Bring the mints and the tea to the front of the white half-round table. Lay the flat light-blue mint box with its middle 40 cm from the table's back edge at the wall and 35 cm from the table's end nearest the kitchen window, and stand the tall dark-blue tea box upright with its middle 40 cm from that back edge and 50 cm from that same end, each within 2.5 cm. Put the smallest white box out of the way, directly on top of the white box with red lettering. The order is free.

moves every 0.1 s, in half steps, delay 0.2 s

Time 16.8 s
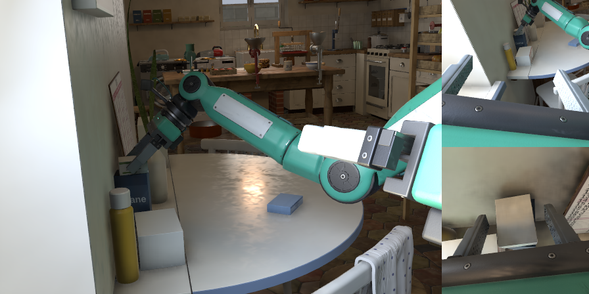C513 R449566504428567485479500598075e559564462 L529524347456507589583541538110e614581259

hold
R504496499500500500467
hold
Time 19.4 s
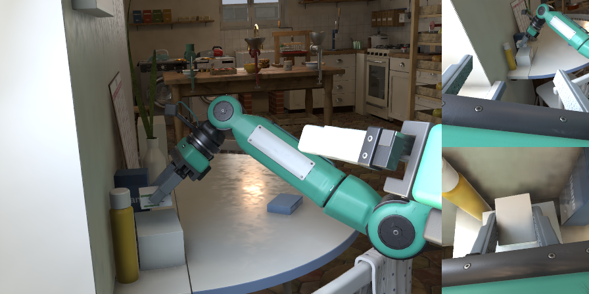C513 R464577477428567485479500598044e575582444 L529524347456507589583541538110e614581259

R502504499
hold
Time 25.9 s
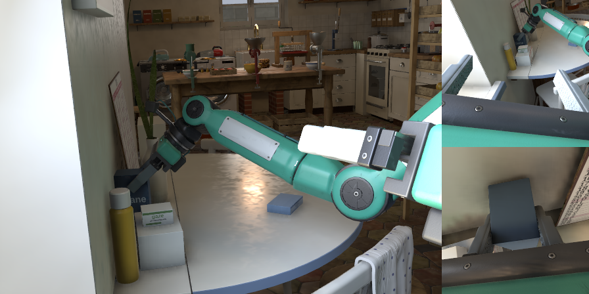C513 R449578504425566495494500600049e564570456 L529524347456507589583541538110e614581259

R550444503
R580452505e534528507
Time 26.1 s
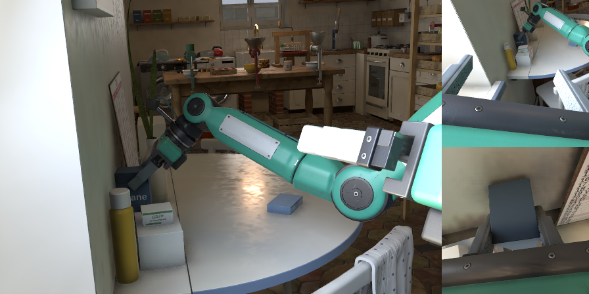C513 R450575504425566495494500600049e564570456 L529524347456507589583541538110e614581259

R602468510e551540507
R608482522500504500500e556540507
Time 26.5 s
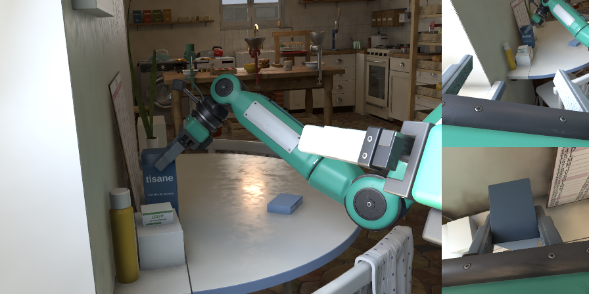C513 R467567506425566496494500600049e570575457 L529524347456507589583541538110e614581259

R590492571500518500500e540516522
R585492582500520500500
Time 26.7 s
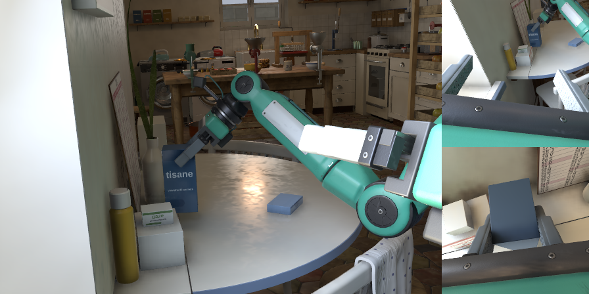C513 R480566513425566500500500600049e578580459 L529524347456507589583541538110e614581259

R581494588500522500500
R577494589500524500500
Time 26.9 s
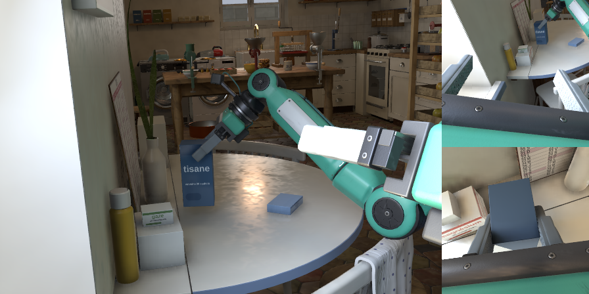C513 R487566519425566504505500600049e580581460 L529524347456507589583541538110e614581259

R575492590500524500500
R575492590500524500500e525498533
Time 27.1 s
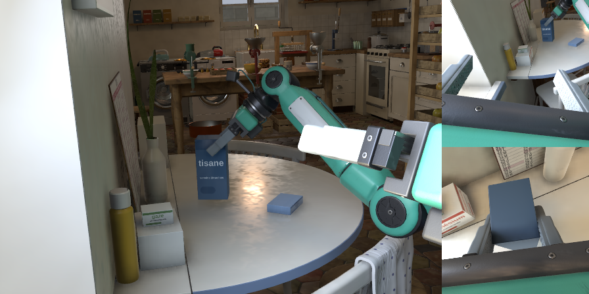C513 R495565529426566510514500599049e584582463 L529524347456507589583541538110e614581259

R575492588500524500500
R576492587502522499500
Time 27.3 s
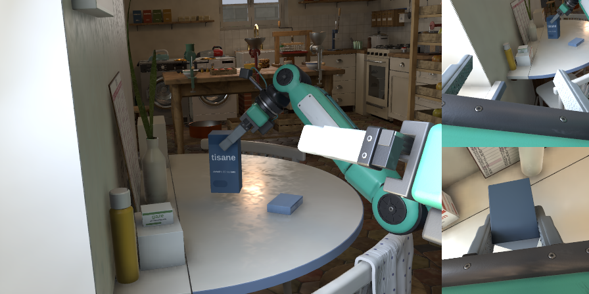C513 R502565538427566516522501598049e586582465 L529524347456507589583541538110e614581259

R577490589502520499500
R574492586500518500500
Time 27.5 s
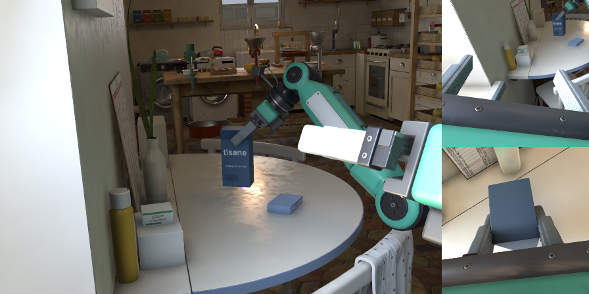C513 R512564550429566524532501595049e590581471 L529524347456507589583541538110e614581259

R571500583500516500500e524490538
R565510572500512500500
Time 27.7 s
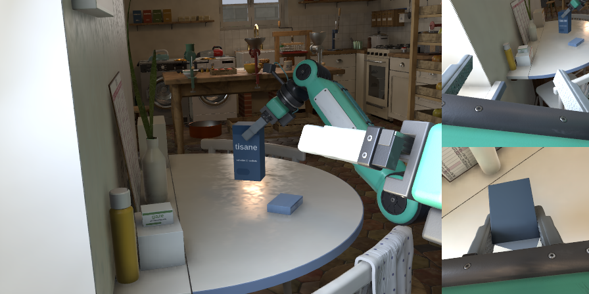C513 R520564559431566528538501592049e591580475 L529524347456507589583541538110e614581259

R549526552
R533538533
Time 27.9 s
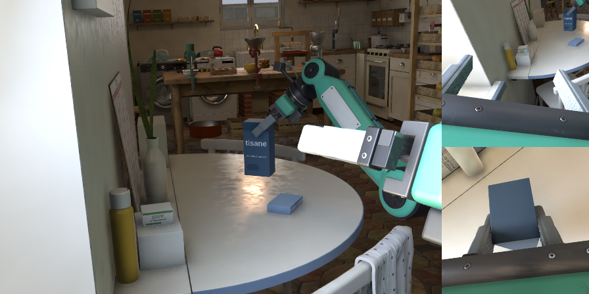C513 R525565566432566531542501591049e593579477 L529524347456507589583541538110e614581259

R516542515
R508534504
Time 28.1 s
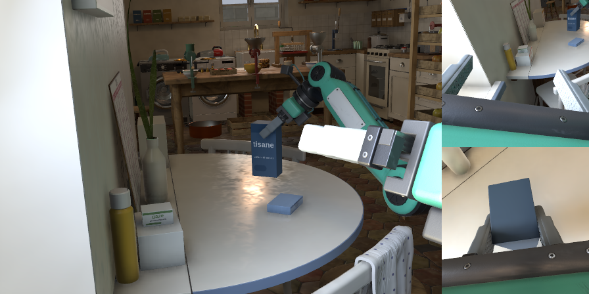C513 R529568571432566531543501590049e595579479 L529524347456507589583541538110e614581259

R504518499
hold
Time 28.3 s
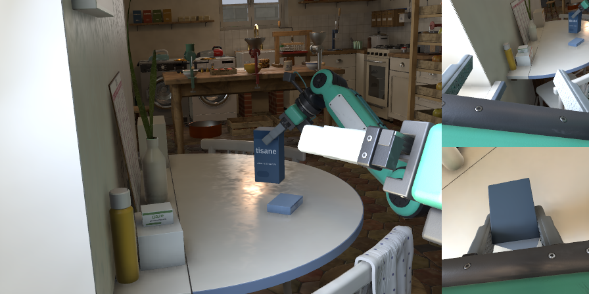C513 R531573572432566531543501590049e597580478 L529524347456507589583541538110e614581259

hold
hold
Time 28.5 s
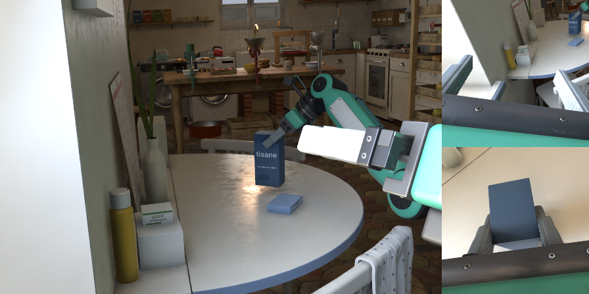C513 R531575572432566532543501590049e597581477 L529524347456507589583541538110e613581259

R502506499
R502516499
R502518499
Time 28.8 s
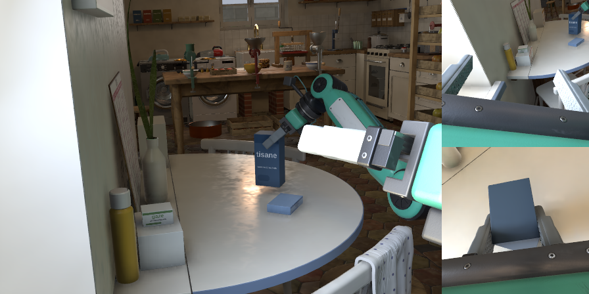C513 R531575572432566532543501590049e597581477 L529524347456507589583541538110e613581259

R501510497
R503504497
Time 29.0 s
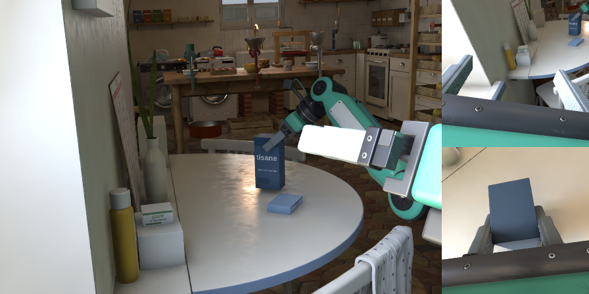C513 R531577572432566532543501590049e597581477 L529524347456507589583541538110e613581259

hold
hold
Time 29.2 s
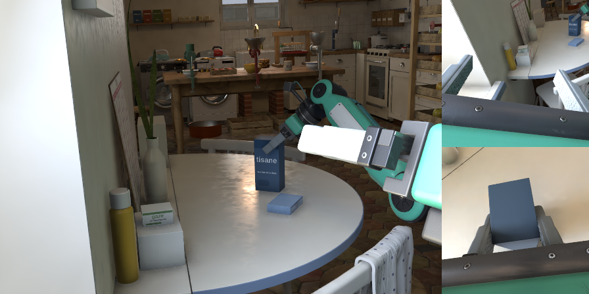C513 R531578572432566532543501590049e598582476 L529524347456507589583541538110e613581259

hold
R502500499500500500533
hold
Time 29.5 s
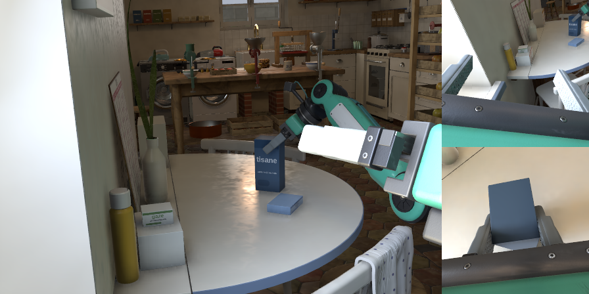C513 R531578572432566532543501590049e598582476 L529524347456507589583541538110e614581259

hold
R501496497
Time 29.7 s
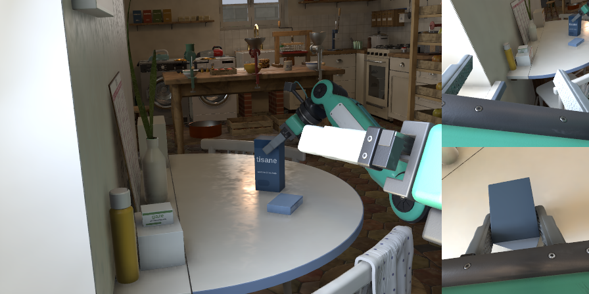C513 R531579572432566532543501590074e598582476 L529524347456507589583541538110e613581259

hold
hold
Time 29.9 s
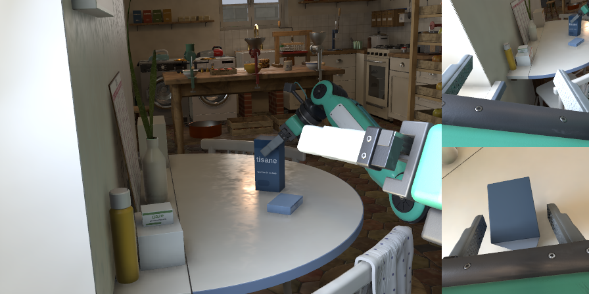C513 R531579572432566532543501590082e598582476 L529524347456507589583541538110e613581259

hold
R514480493e510502503
R527462486
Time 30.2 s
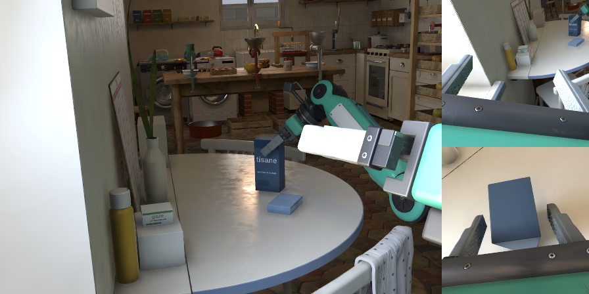C513 R531579572432566532543501590082e598582476 L529524347456507589583541538110e613581259

R540444481
R547434477500500500528
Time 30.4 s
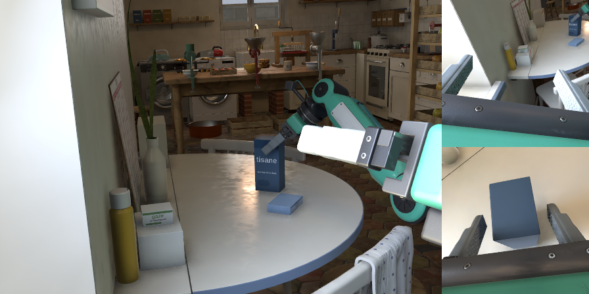C513 R532576572432566532543501590082e598582476 L529524347456507589583541538110e613581259

R549430476
R545436477
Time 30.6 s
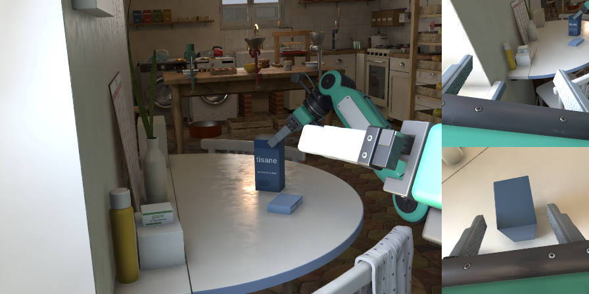C513 R537571570432566532543501590083e600582476 L529524347456507589583541538110e613581259

R539444479e511494513
R534454483
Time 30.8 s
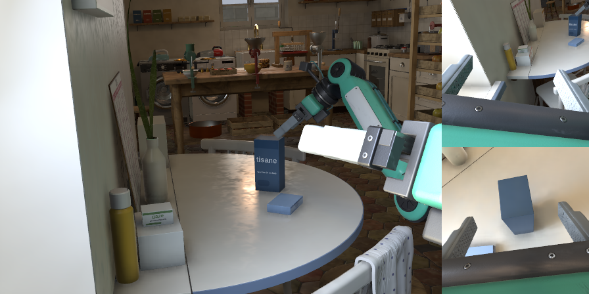C513 R543562567432566532543500590110e601582478 L529524347456507589583541538110e613581259

R527462486
R521470488
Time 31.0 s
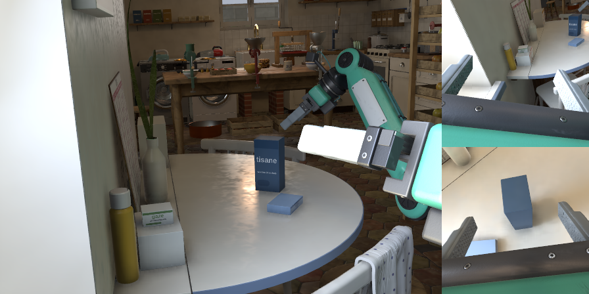C513 R546557565432566532543501590110e602581479 L529524347456507589583541538110e614581259

R512482493
hold
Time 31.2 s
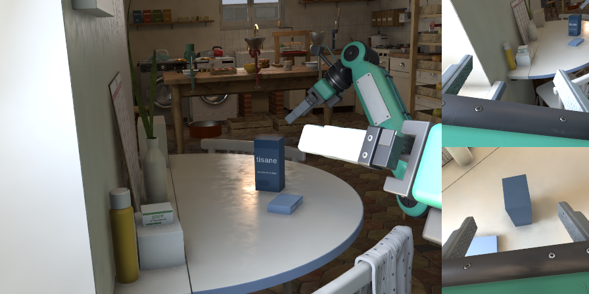C513 R548554564432566532543501590110e602581480 L529524347456507589583541538110e614581259

hold
hold
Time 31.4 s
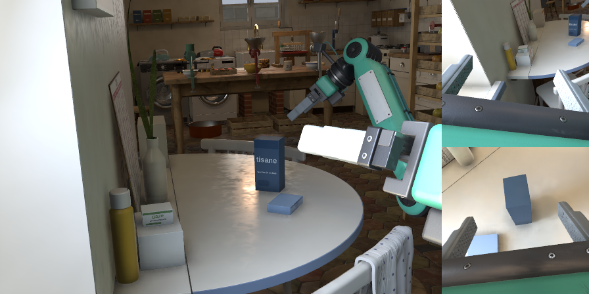C513 R549554564432566532543501590110e602581480 L529524347456507589583541538110e614581259

hold
hold
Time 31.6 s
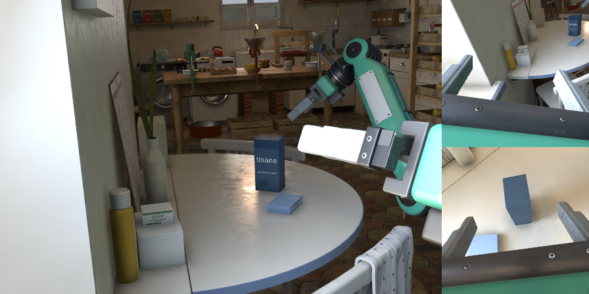C513 R549554564432566532543501590110e602581480 L529524347456507589583541538110e614581259

hold
hold
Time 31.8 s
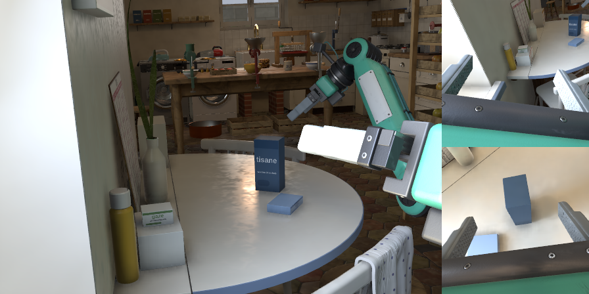C513 R549554564432566532543501590110e602581480 L529524347456507589583541538110e614581259

hold
hold
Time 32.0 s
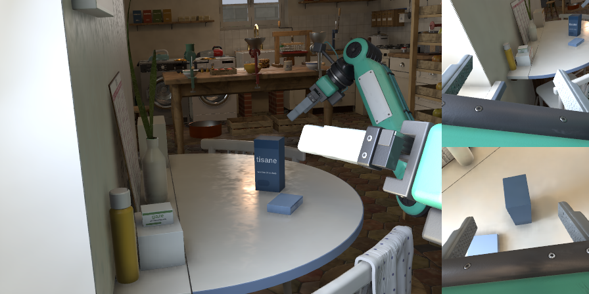C513 R549554564432566532543501590110e602581480 L529524347456507589583541538110e614581259

done
